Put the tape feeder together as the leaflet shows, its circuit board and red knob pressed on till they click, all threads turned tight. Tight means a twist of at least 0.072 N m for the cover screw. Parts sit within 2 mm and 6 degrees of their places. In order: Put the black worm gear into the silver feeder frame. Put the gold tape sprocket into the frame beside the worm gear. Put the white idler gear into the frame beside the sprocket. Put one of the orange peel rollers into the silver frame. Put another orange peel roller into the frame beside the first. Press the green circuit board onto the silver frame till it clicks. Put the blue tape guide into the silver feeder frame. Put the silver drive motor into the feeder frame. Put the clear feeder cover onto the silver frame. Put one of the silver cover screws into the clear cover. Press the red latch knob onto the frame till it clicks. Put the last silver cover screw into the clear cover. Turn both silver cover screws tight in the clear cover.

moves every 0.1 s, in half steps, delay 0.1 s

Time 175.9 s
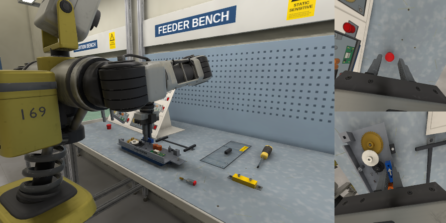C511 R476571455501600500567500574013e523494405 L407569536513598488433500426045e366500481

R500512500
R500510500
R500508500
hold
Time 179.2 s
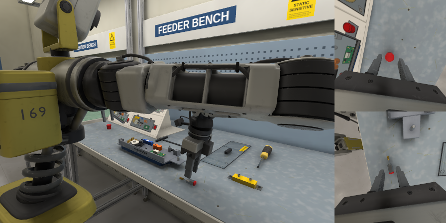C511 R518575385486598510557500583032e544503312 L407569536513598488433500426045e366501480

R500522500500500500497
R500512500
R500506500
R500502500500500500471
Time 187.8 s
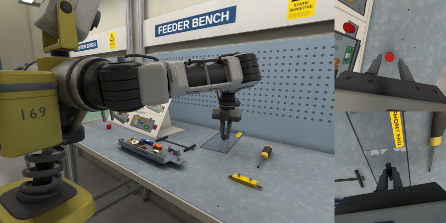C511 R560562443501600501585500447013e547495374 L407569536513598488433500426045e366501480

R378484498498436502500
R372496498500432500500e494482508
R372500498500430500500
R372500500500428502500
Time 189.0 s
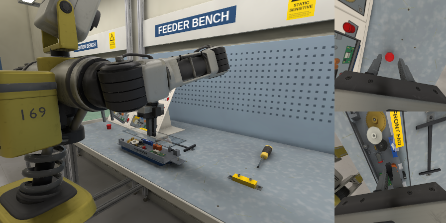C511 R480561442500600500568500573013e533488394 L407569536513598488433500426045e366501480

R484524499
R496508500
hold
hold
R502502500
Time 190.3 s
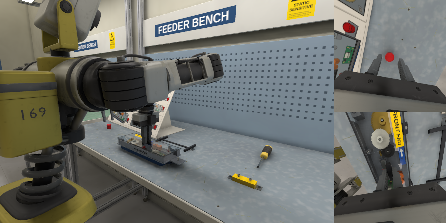C511 R477569442500600500567500574013e531493398 L407569536513598488433500426045e366501480

hold
R500502500500500500510
hold
hold
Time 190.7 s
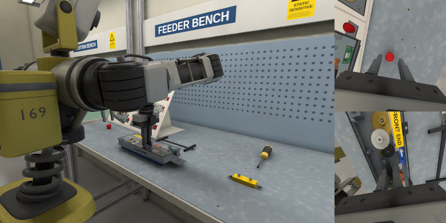C511 R477569442500600500567500574023e531493399 L407569536513598488433500426045e366501480

hold
R502496500
R506476496
R516456490
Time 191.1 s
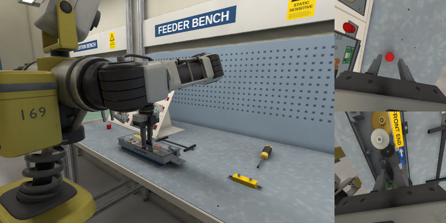C511 R477569442500600500567500574023e531493399 L407569536513598488433500426045e366501480

R549456468
R582468447
R600486435e563486398
R604496431
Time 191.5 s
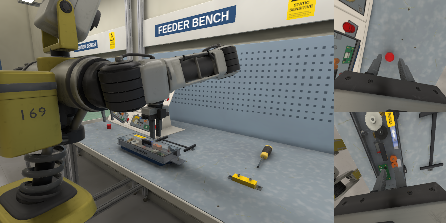C511 R490561434500600500567500574023e539488387 L407569536513598488433500426045e366501480

R604500431
R606502431
R608500431
R606500431
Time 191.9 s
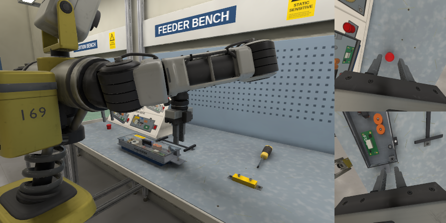C511 R513561418499600500567500574023e550489361 L407569536513598488433500426045e366501480

R606500431e503514388
R606500431
R606500431
R606504431
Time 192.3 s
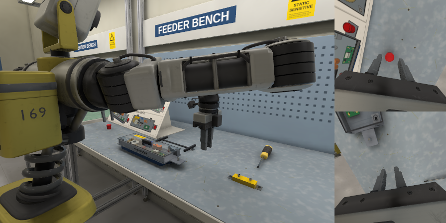C511 R537560403499600501567500574023e551493335 L407569536513598488433500426045e366501480

R600518435
R586536443
R555548466
R524550487
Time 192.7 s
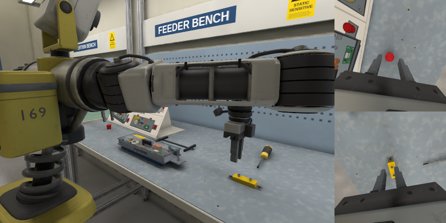C511 R556566390499600500567500574023e547499319 L407569536513598488433500426045e366501480

R506532498
hold
hold
hold
R498512502
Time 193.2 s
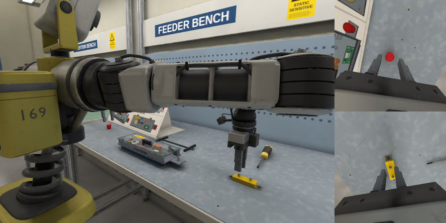C511 R558571389500600500567500574023e547501319 L407569536513598488433500426045e366501480

R498526502
R500528500
R500520500500500498496
R500512500
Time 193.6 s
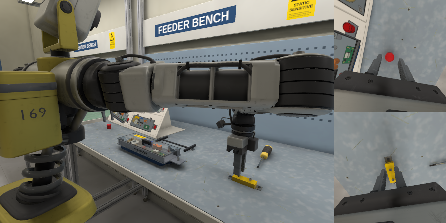C511 R558575389500600500567500574023e548501320 L407569536513598488433500426045e366501480

R500506500500498500479
hold
hold
hold
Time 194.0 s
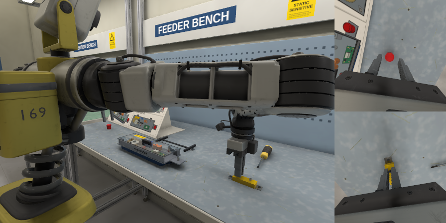C511 R558577389500600500567500575008e548501321 L407569536513598488433500426045e366501480

R500498500
R500476500
R496448502e494488492
R478422513e498482498
R459412527
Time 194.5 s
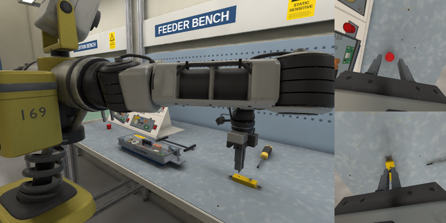C511 R557569390500600500567500574008e547500320 L407569536513598488433500426045e366501480

R429434544
R404468559
R394490565
R392498567e515468594
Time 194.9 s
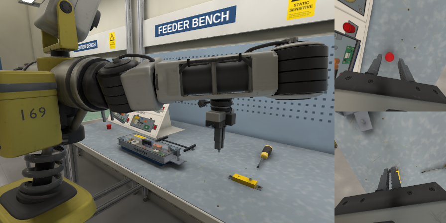C511 R540557400501600500567500575008e549496327 L407569536513599488433500426045e366501480

R390500567e507470608
R390500567e500472614
R392502567e488476620
R392500567502502502500e478478619
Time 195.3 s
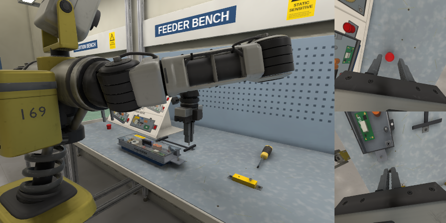C511 R516557415501600499567500575008e551489350 L407569536513599488433500426045e366500480

R392500567
R390500567
R390500567
R392500569
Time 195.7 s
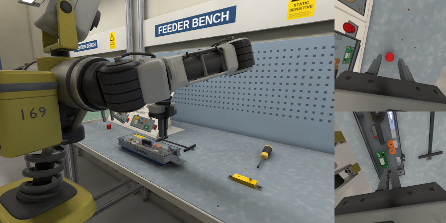C511 R492557429501600499567500574008e544486377 L407569536513599488433500426045e366501480

R392500569e425498600
R392500567e415498593
R392500567
R394502567
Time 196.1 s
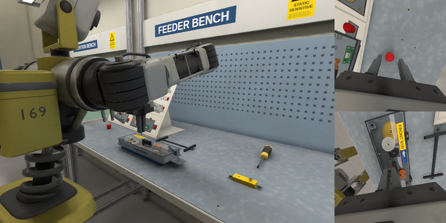C511 R468557444501600499567500574008e527485400 L407569536513599488433500426045e366500480

R398510565
R408522561
R439534542
R473542521
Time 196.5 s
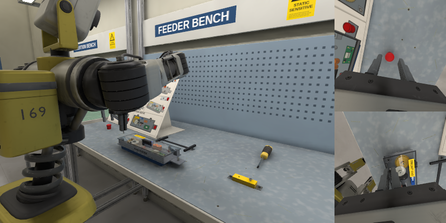C511 R447561457500600499567500574008e506490415 L407569536513598488433500426045e366500480

R494530508
hold
hold
hold
hold
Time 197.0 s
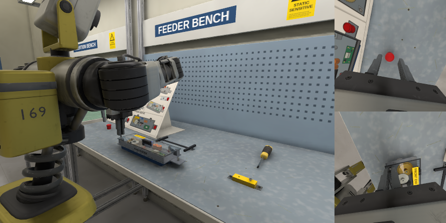C511 R445566458500600500567500574008e502493417 L407569536513598488433500426045e366500480

R502502500498500500500
R502504500
R500508500
R500508500
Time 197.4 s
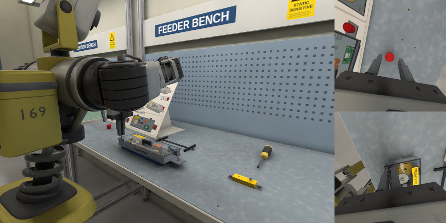C511 R445566458500600499567501574008e502494417 L407569536513598488433500426045e366500480

R500508500
R500508500
R500508500
R500506500
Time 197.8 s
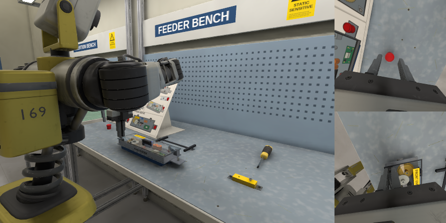C511 R445568458500600499567501574008e501495417 L407569536513598488433500426045e366500480

hold
hold
R502504500500500500512 L500516500
L500532500
L502538502
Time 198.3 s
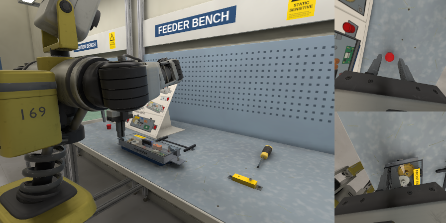C511 R445568458500600499567501574013e501495417 L407571536513598488433500426045e366501481

R500494500 L502536502500500498497
R506476496 L500522500500500498497
R520458487500498500500 L498510500502500500500
R553460466500494500500 L500502500502500500460
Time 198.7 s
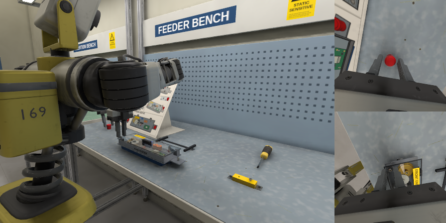C511 R446567458500600499567501574020e502494417 L407578536513598488433500426042e368505481

R586474445500490500500 L500500500500500500460
R604488435498486500500 L502498500500500500490
R608496433498482500500e598482427 L500494498500500500490
R608500431500480500500 L498472500500500500490
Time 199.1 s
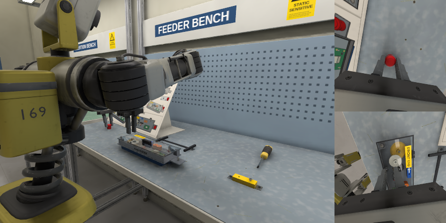C511 R462560448500600500562500579020e519489407 L407578536513598489433501426028e368505481

R610500431500478500500 L502446498
R610502429498478500500 L515418484
R610502429498476498500 L529406465
R610502431500474498500e558500384 L550428436
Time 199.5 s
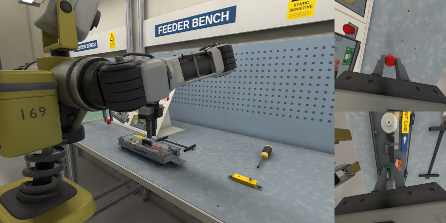C511 R486560433499600500549500587020e539487387 L408567535513598489433501426028e365500480

R610500431500474500503 L571464414e480474491
R610500431498474500500 L581488403e494480496
R610502431498474498500 L583496399e504486500
R610502431498476498500 L583500399498500500500e516488503
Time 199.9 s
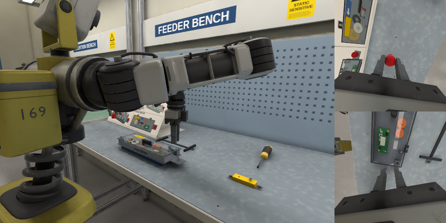C511 R510560418499600500531500595023e550488360 L422557518513599489433501426028e360493478

R610500431500476500500 L585502399
R610502431500476500500 L585502399
R610500433498478498500 L585500399
R610500433498480498500 L583500399
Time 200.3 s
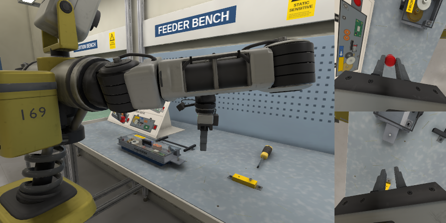C511 R534561402499600501512500599023e551494333 L441557496513599489433500426028e366491480

R608504433500482498500 L583500399e566480508
R602518435500484498500 L583500401
R590534443498488500500 L583500401
R557548464498492500500 L583500401
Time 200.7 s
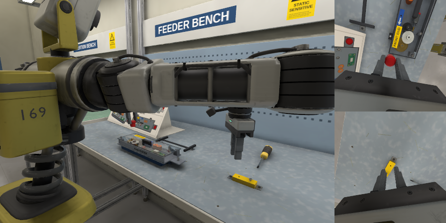C511 R557562388500600501499499600023e546500316 L459557474513599489433500426028e381487481

R524552485 L583500401
R506532498 L583500401
L583500399e603488471
L583500399
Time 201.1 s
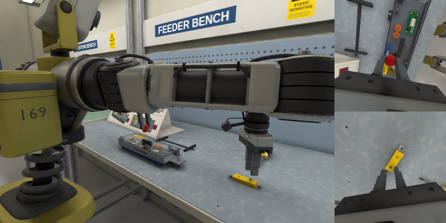C511 R565571383500600500495500600023e545502315 L477557452512599488433500426028e403486479

L583498401
L583500401
R500500500 L581502401
L577514408
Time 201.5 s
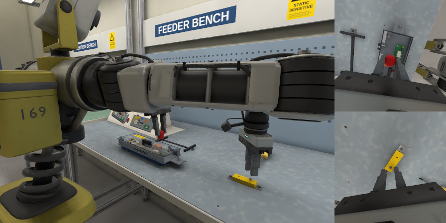C511 R564571383500600500495500600023e545501315 L495557430512599488433500426028e426485468

L569530418
L544544449
L519550479
L504532498
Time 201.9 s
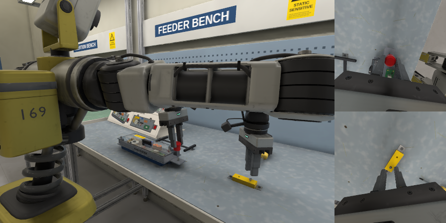C511 R565571383500600500495500600023e545501315 L509563412512599488433500426028e443491455

L500510502
hold
L500500502
hold
L502504504
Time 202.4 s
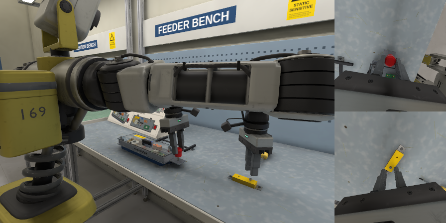C511 R564571383500600500495500600023e545501315 L510567412513598488433500426028e443493454

L502508504
L502512502
L500516500502500500500
L500516500
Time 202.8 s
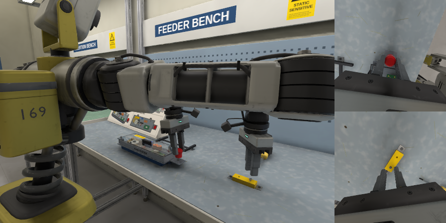C511 R564571383500600500495500600023e545501315 L510568412513598488433500426028e444494454

L500518500
L500518500
L502518500
L500520502
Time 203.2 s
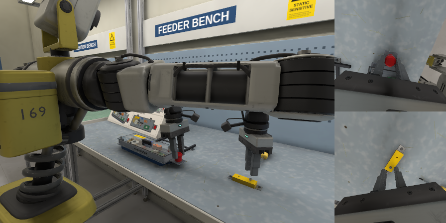C511 R564571383500600500495500600023e545501315 L510572412513599489433501426028e444496454

L500526502
hold
hold
L502516502
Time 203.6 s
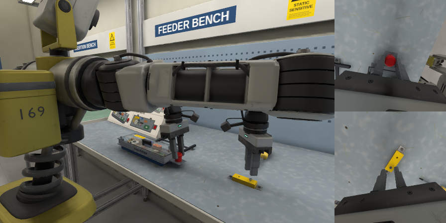C511 R564571383500600500495500600023e545501315 L510572412513598489433501426028e444496454

L502506502
L502500502
L502494502
hold
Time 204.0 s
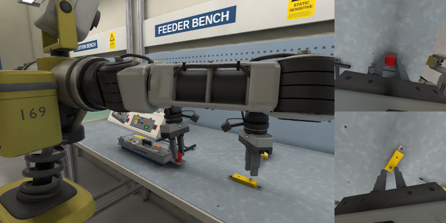C511 R564571383500600500495500600023e545502315 L510572412513599489433500426028e444496454

hold
R500514500 L502494502500500500511
R500528500502500500500
R500528500
R500520500500500500496 L498494500e504492496
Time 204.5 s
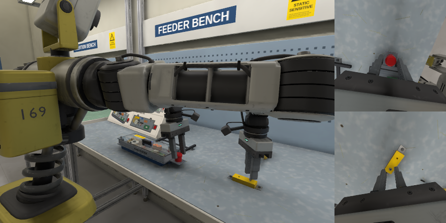C511 R564575383500600500495500600023e545502315 L510571413513598489433500426039e444496454

R500512500 L496474502500498500500e498478500
R500506500500500500481 L488454508500492500500
R500502500 L463452527502462502500
L437460546502430504496
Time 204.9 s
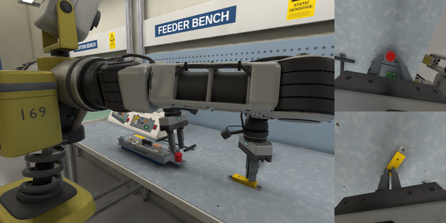C511 R565577383500600500495500600007e546502316 L508564414514599490438500422039e443491455

L430476552500414506500
R500498500 L434490550500410506493
R500476500 L439498546500410506500
R496448502500494500500 L441498542500410506500e466458509
